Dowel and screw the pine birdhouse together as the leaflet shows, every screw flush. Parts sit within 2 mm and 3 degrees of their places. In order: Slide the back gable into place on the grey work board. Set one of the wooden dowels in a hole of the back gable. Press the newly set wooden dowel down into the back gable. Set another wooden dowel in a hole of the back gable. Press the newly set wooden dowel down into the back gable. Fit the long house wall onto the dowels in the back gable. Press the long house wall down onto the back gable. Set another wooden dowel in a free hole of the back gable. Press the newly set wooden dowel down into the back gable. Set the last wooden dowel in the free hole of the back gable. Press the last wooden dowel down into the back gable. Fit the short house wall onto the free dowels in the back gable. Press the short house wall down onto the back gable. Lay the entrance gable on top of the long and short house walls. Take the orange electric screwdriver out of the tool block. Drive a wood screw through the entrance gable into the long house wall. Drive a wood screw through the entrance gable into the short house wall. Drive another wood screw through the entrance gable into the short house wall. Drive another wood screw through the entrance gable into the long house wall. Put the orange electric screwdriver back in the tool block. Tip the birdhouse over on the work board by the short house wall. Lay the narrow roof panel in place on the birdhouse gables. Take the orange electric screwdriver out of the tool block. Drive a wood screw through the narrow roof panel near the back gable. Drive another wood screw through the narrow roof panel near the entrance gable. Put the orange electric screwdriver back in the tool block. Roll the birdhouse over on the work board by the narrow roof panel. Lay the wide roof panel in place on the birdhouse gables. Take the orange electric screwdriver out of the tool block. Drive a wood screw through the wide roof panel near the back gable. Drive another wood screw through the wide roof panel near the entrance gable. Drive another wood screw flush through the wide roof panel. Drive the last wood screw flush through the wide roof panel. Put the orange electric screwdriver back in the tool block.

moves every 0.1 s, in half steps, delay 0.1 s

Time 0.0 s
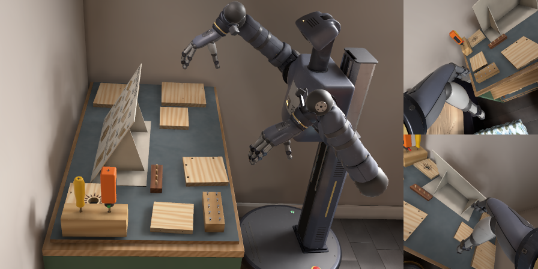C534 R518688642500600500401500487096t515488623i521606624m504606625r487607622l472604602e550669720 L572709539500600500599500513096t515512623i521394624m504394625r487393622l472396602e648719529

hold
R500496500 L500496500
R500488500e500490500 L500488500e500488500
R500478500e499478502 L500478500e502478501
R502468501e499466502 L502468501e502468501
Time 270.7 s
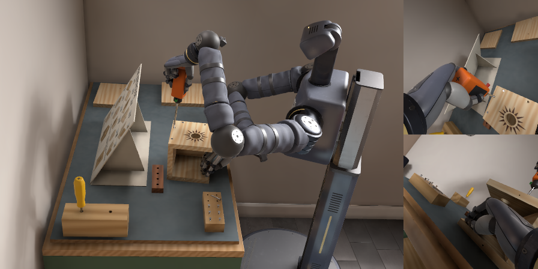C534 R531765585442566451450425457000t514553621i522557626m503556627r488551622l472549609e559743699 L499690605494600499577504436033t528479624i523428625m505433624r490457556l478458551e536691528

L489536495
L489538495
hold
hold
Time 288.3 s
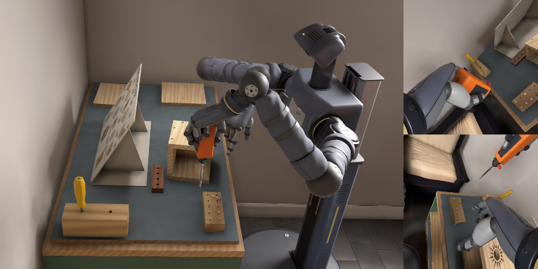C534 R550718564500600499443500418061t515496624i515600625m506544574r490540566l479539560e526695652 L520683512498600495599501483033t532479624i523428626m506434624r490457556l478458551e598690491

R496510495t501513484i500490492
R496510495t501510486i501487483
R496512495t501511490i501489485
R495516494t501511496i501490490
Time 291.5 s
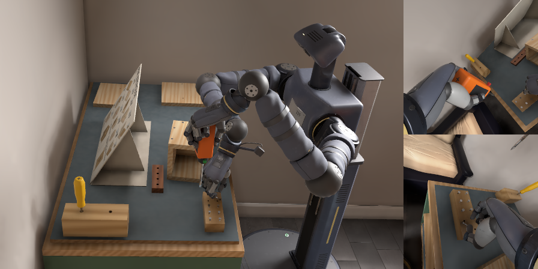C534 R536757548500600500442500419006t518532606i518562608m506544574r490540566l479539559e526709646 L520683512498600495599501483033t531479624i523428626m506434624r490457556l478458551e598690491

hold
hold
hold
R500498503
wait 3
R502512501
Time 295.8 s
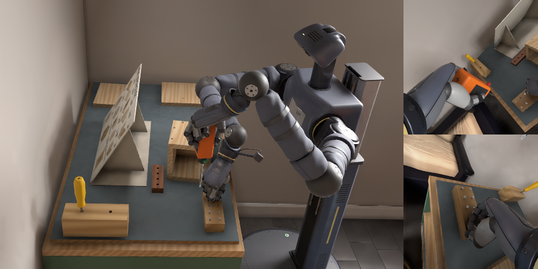C534 R536763548500600500442500419000t518538605i519552607m507544567r490540559l479540554e526713646 L520683512498600495599501483032t532479624i521428626m505435624r490457556l478458551e598690491

R500494503
R500488500
R500482500t500503499i501496498m500501498r500501499l500501499
R500482500
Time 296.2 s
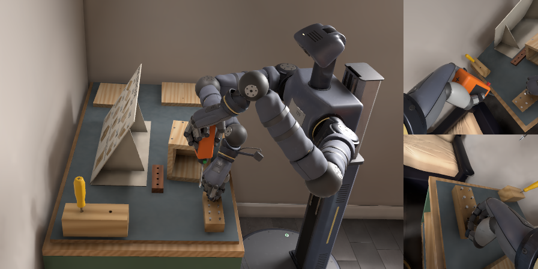C534 R536762548500600500442500419000t518538605i519552607m507544564r490541557l478541552e526712646 L520683512498600496599501483032t532479624i521428625m505435624r490457556l478458551e598690491

R502482501
R502480501i501496497r499501499
R500478500t501504499
R500480500r500501499
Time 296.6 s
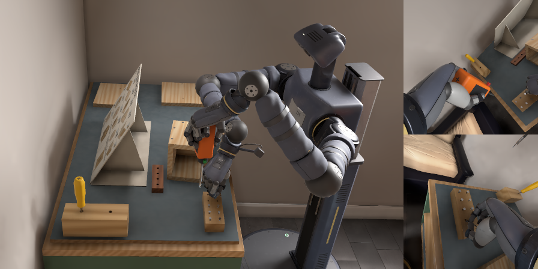C534 R536758548500600500442500419000t517538605i520552607m507545563r490542556l478541551e526710646 L520683512498600496599501483032t532479624i521428625m505435624r490457556l478458551e598690491

Lt495467489m501513494
hold
hold
R500482500
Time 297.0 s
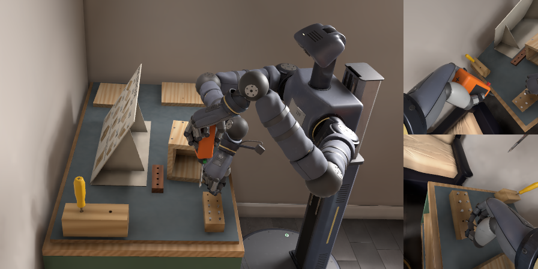C534 R536756548500600500442500419000t518539606i520552607m507545563r490543556l478542551e526709646 L520683512498600496599501483032t531479624i521428625m505434624r490457556l478458551e598690491

R500466503
R502456504e500472503
R504452505e503450502
R506446509e504438508
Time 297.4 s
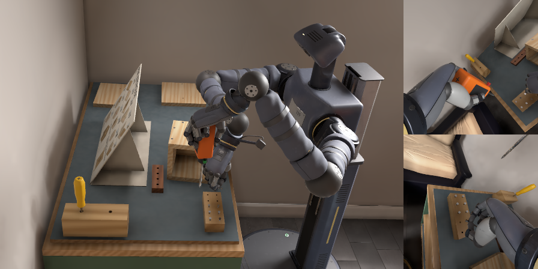C534 R536750549500600500442500419000t518539606i520552607m507545563r490543556l478542551e526706646 L520683512498600496599501483032t531479624i521428625m506434624r490457556l478458551e598690491

R508442513e506434512
R509440514e509434514
R511440515e509448511
R511440515
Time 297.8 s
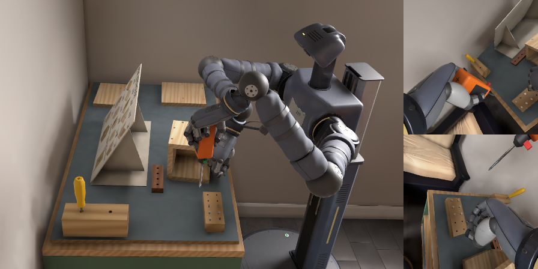C534 R538737551500600500442500419000t518539606i520552607m507545562r490543556l478542551e527691649 L520683512498600496599501483032t531479624i521428625m506434624r490457556l478458551e598690491

R509440514
R508446513
R507456510
R505476506
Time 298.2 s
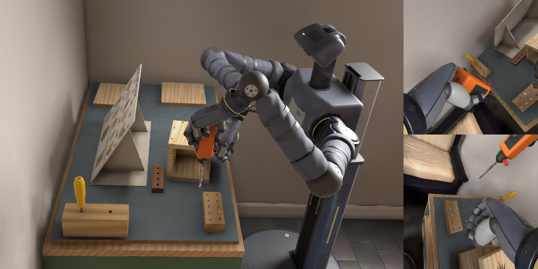C534 R540724554500600500442500419000t518539606i520552607m507545562r490543556l478542551e529684651 L520683512498600496599501483032t531479624i521428625m506434624r490457556l478458551e598690491

hold
hold
hold
hold
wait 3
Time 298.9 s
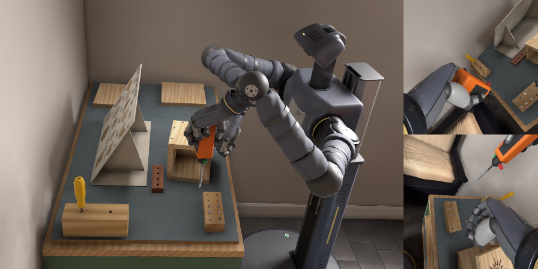C534 R540721555500600500442500419000t518539606i520552607m507545562r490543556l478542551e529683651 L520683512498600496599501483032t531479624i521428625m506434624r490457556l478458551e598690491

B500500497
B500500486
Rt501502499i501495497 B500500472
R496500505 L498498506t494467490i500518496 B500500457
L496498509 B500500446
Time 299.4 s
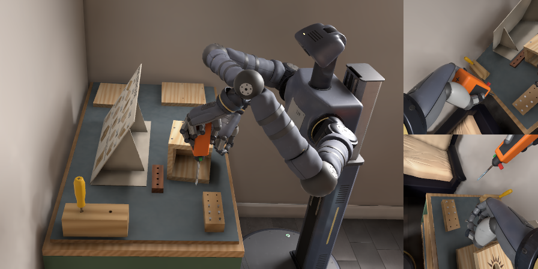C534 R538721558500600500438500421000t518539606i520552607m507545562r490543556l478542551e530683656 L516683516497600496598502479032t531479624i521428625m506434624r490457556l478458551e593690493

R498500506 B500500437
B500500432
L502496501 B500500429
R502498501 B500500429
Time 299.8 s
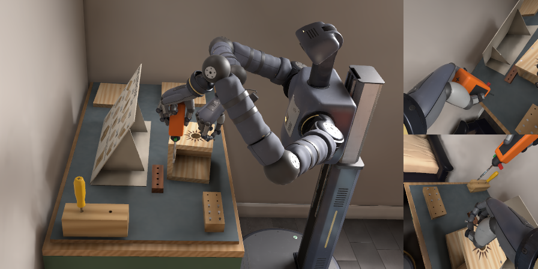C534 R527722578500600500425500434000t518538606i521552607m507545562r490543556l478542551e538683675 L497683541497600496592501461033t531479624i521428626m506434624r490457556l478458551e569690503

B500500433
B500500440
B500500449
B500500460
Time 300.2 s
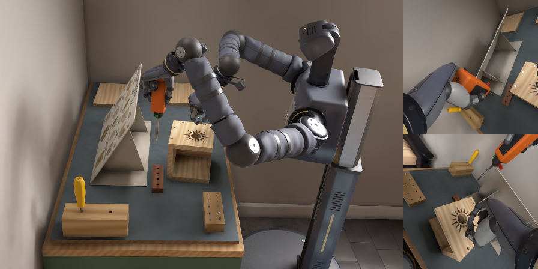C534 R519721601500600500413500451000t518538606i521552607m507545562r490543556l478542551e551683693 L483683571496600497582501443033t531479624i521428626m506434624r490457556l478458551e545690519

R502500497 L504496495 B500500474
B500500488
R502500494 L502498494
hold
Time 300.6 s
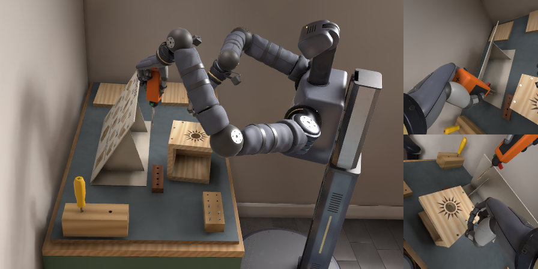C534 R518721611500600499409500459000t518538606i521552607m507545562r490543556l478542551e557683700 L479683585496600497577501436033t531479624i521428626m506434624r490457556l478458551e536690527

hold
R500498503
L502496504
hold
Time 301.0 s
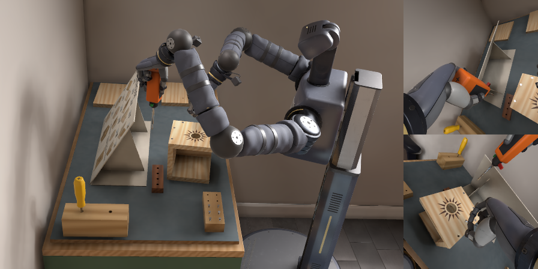C534 R518721610500600500409500459000t518538606i521552607m507545562r490543556l478542551e557683700 L479683584496600497577501436033t531479624i521428626m506434624r490457556l478458551e537690527

hold
R503498502488504499500
R504498505474510498500
R504498508465512497500
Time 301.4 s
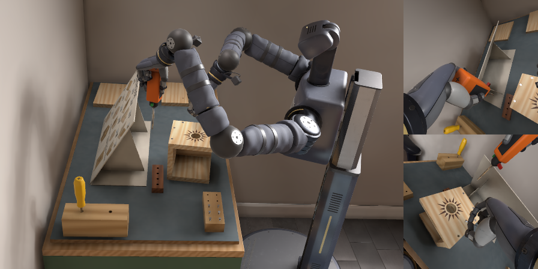C534 R518721610501600493408498461000t518538606i521552607m507545562r490543556l478542551e557686704 L479683584496600497577501436033t531479624i521428626m506434624r490457556l478458551e537690527

R506498509462514497500
R507498507462514497500
R506498505462514497500
R505498506462514497500
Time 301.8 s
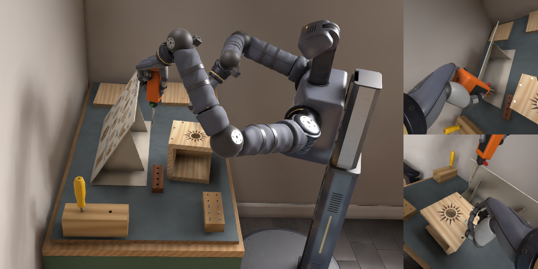C534 R519721611501595469405491471000t518538606i521552607m507545562r490543556l478542551e558692712 L479683584496600497577501436033t531479624i521428626m506434624r490457556l478458551e537690527

R505500506461514496500
R505500506461514496500
R505502506462514497500e513548534
R506502505461514499500e512554528
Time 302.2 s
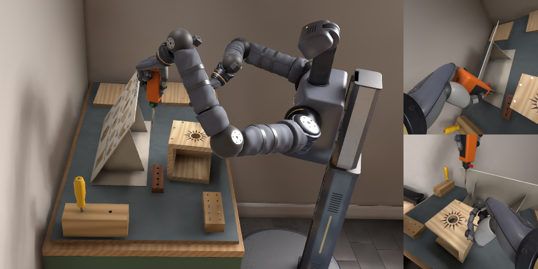C534 R520720611497580440402487487000t518538606i521552607m507545562r490543556l478542551e560706722 L479683584496600497577501436033t531479624i521428626m506434624r490457556l478458551e537690527

R508500503461514499500 Lt496467489i500519495
R506500505462514497500
R506504505462514497500
R508504503462514497500
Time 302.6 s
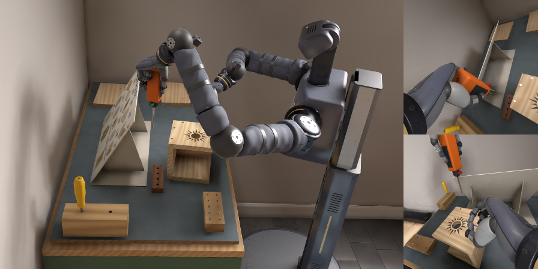C534 R521719611491562422401486500000t518538606i521552607m507545562r490543556l478542551e562717725 L479683584496600497577501436033t531479624i522428626m506434624r490457556l478458551e537690527

R508504503462514497500
R506502502462514497500
R506504502461514496500
R507504500460514498500e528588478
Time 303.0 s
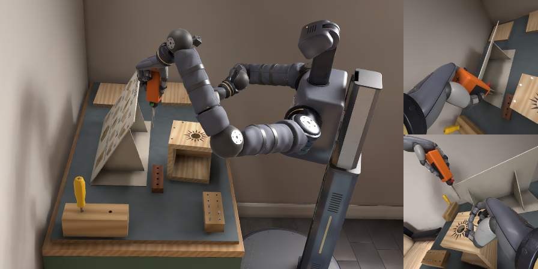C534 R522719611483537409402490514000t518538606i521552607m507545562r490543556l478542551e566736725 L479683584496600497577501436033t531479624i522428626m506434624r490457556l478458551e537690527

R509504501461514499500
R507504500462514497500
R507506500462514497500
R508508499464514499500
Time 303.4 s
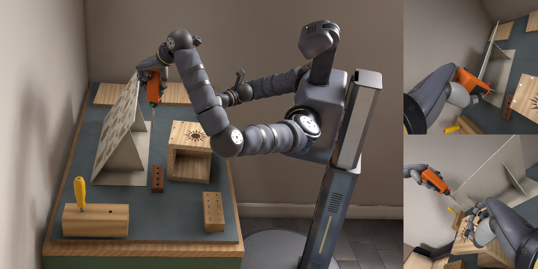C534 R523719611473510404404499527000t518538606i521552607m507545562r490543556l478542551e573755719 L479683584496600497577501436033t531479624i522428626m506434624r490457556l478458551e537690527

R506510499468512499500e547572455
R503518500481508499500e536546474
R502524501493504500500e526526492
R502516501
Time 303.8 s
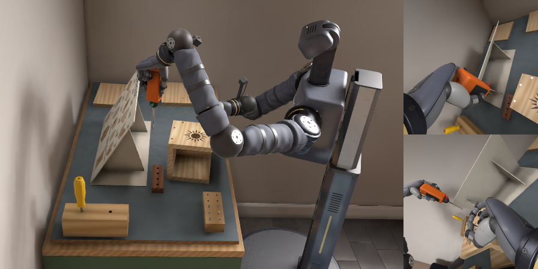C534 R524721611465489407406507534000t518538606i521552607m507545562r490543556l478542551e583770710 L479683584496600497577501436033t531479624i522428626m506434624r490457556l478458551e537690527

hold
hold
R501504498
R500506500
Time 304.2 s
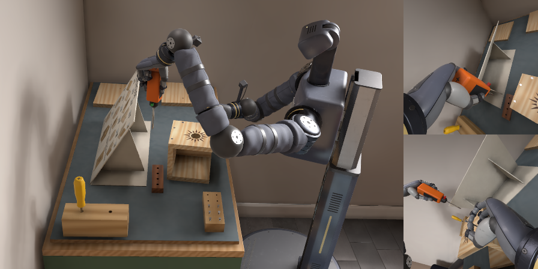C534 R524723611465488407406507535000t518538606i521552607m507545562r490543556l478542551e585772710 L479683584496600497577501436033t531479624i522428626m506434624r490457556l478458551e537690527

R500508500
R500508500
R502508501
R502506501
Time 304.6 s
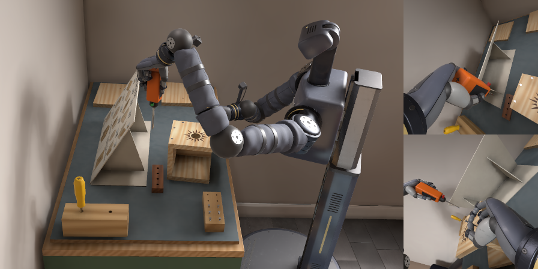C534 R523725611465488407406507535000t518538606i521552607m507545562r490543556l478542551e586773710 L479683584496600497577501436033t531479624i522428626m506434624r490457556l478458551e537690527

R500506500
R501508498 Lt497467489
R503508500
R502508501
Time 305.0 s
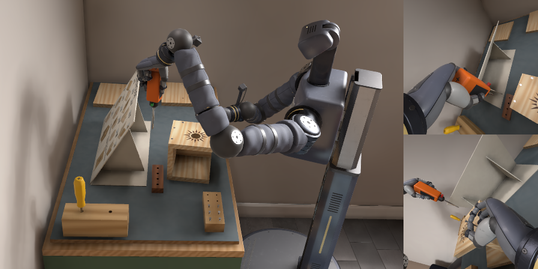C534 R524727611465488407406507535000t518538606i521552607m507545562r490543556l478542551e587774710 L479683584496600497577501436033t531479624i522428626m506434624r490457556l478458551e537690527

R500506500
R500506500
hold
R502504501
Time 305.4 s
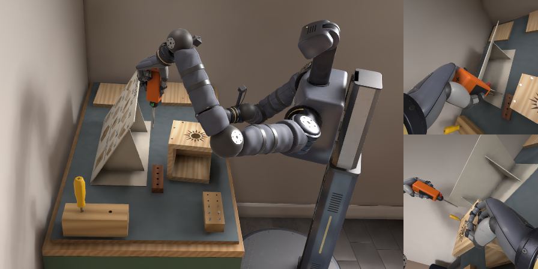C534 R523728611465488407406507535000t518538606i521552607m507545562r490543556l478542551e589775710 L479683584496600497577501436033t531479624i522428626m506434624r490457556l478458551e537690527

hold
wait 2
Rt501502499i500498498
Rt500501500i500499500
Rt500498500i500502500
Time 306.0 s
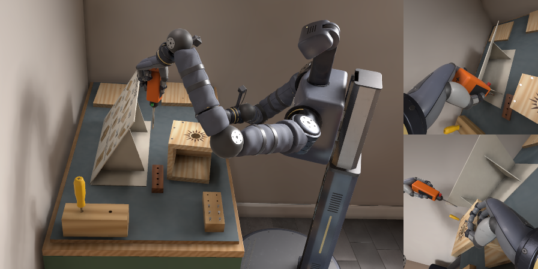C534 R524729611465488407406507535000t518538606i521552607m507545562r490543556l478542551e589775710 L479683584496600497577501436033t531479624i522428626m506434624r490457556l478458551e537690527

Rt500497500i500503500
Rt500495501i500505500
Rt500493500i499510500m500499504r500500503l500499503
Rt500495500i498509500m500499506r500499503
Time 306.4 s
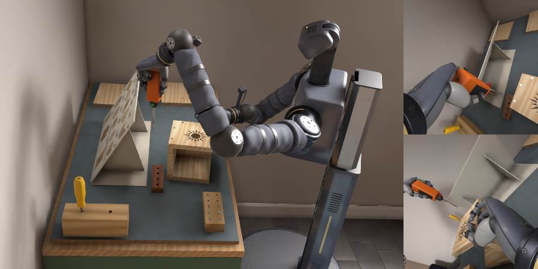C534 R524729611465488407406507535000t518535606i521555607m507545562r490543556l478542551e589775710 L479683584496600497577501436033t531479624i522428626m506434624r490457556l478458551e537690527

Rm500501507r500498507l501498506
Ri498502500m500500506r500499504
Rm500500506r500500504l500500503
Rr500500503l500500502
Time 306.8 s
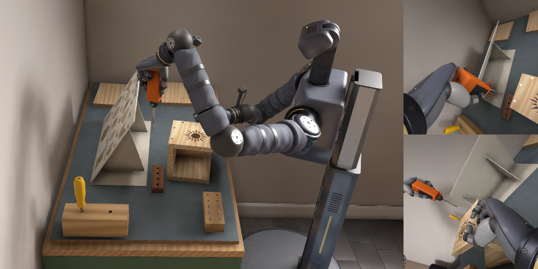C534 R524729611465488407406507535008t518531606i519563607m507545570r490541562l479539556e589775710 L479683584496600497577501436033t531479624i522428626m506434624r490457556l478458551e537690527

Rl500500502
hold
Rr500500502
Rr500499501
R506500509
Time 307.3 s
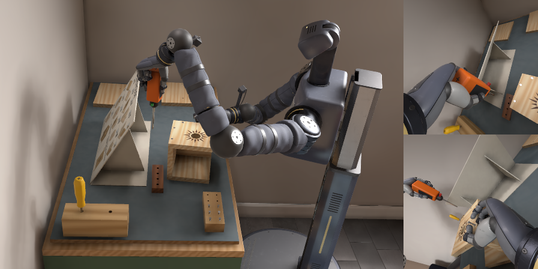C534 R524729611465488407406507535008t518531606i518563607m507544574r490541566l478539559e589775710 L479683584496600497577501436033t531479624i522428626m506434624r490457556l478458551e537690527

R512504528e515496531
R514504542502498501500e521490550
R515498548504496505500e521482560
R505492541512492514500e506464564 L511496508
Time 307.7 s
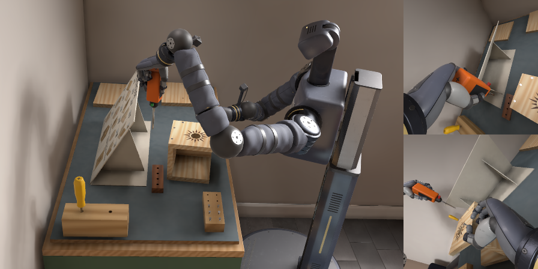C534 R526729619466489407406505534008t518531606i518563607m507544574r490540566l478539559e593773720 L479683584496600497577501436033t531479624i522428626m506434624r490457556l478458551e537690527

R489480522524488525500e480442562 L530496519
R478472506531484532500e460424555 L553494533501500498500
R474470501533482533500 L572492544502500497500
R476468502533482533500 L586492552502500497500
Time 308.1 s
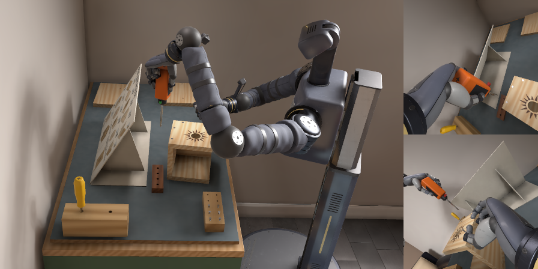C534 R523725622476501403404481523008t518531606i518563607m507544574r490540566l478539559e589762729 L488682589497600498577501436033t531479624i522428626m506434624r490457556l478458551e537690526

R478468504533482533500 L594490558502500497500
R477472501533482533500 L594490561502500497500
R477474498533482533500 L594492561502500497500
R477478494533482533500 L588494556502500497500e496474519
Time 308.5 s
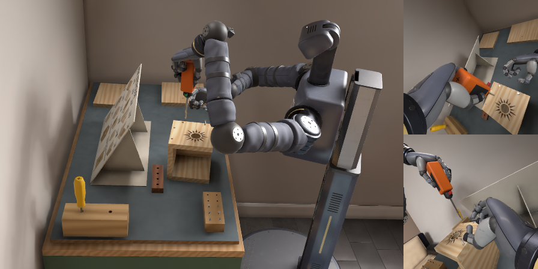C534 R518720622487521403411454502008t518531606i518563607m507544574r490540566l478539559e580742738 L508681602498600499577501436033t531479624i522428626m506434624r490457556l478458551e537687528

R478484489533482533500 L580498550502500497500e498472520
R479490485534482532500 L557512537502500497500
R480494480532484531500 L527530517
R479500478531484532500 L506530502
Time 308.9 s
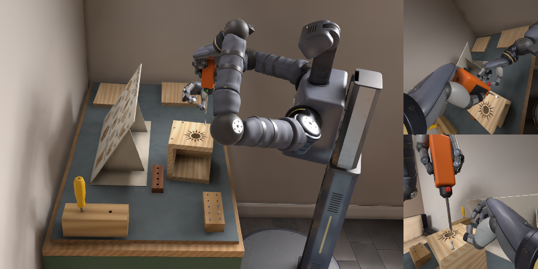C534 R513717619492545411429435473008t518531606i518563607m507544574r490540566l478539559e572718738 L523684612500600500577501436033t531479624i522428626m506434624r490457556l478458551e536684531

R479502475533482533500 L500514497
R480500476533482533500
R485500477533482533500
R485502477533484533500
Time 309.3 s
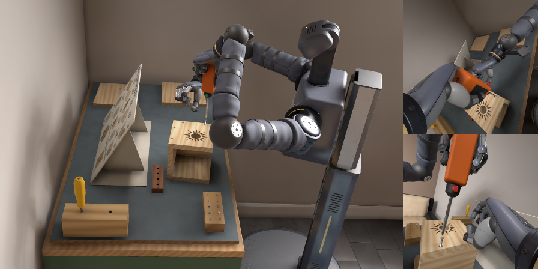C534 R509719615491561421450429451008t518531606i518563607m507544574r490540566l478539559e567707733 L523686612500600501577500436033t531479624i522428626m506434624r490457556l478458551e536685531

R483502475533484533500
R485502477529484528500e482460460
R488502482522488524500
R493500490514492515500
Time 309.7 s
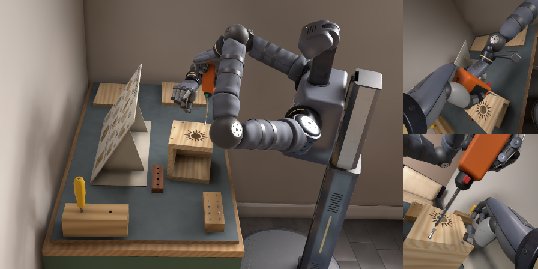C534 R505720610483575436473434430008t518531606i518563607m507544574r490540566l478539559e563696724 L523686612500600501577500436033t531479624i522428626m506434624r490457556l478458551e536685531

hold
R502500501502500501500
R502500501
hold
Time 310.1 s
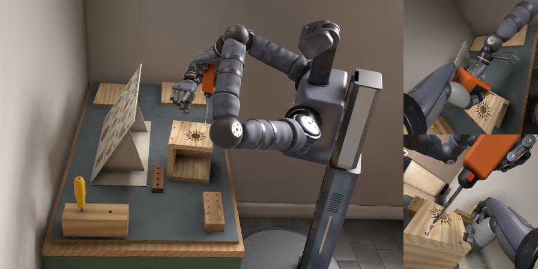C534 R504720609481577439478436426008t518531606i518563607m507544574r490540566l478539559e562693721 L523686612500600501577500436033t531479624i522428626m506434624r490457556l478458551e536685531

Rt503502501i500502501m499500501
Rt523512503i498521509m499502517r500499505l500500501
Rt541530496i500550508m497527545r498509534l500499514
Rt544546483i507570492m497578545r494550554l493521541
Rt525555470i507555485m499600517r493594534l483564538
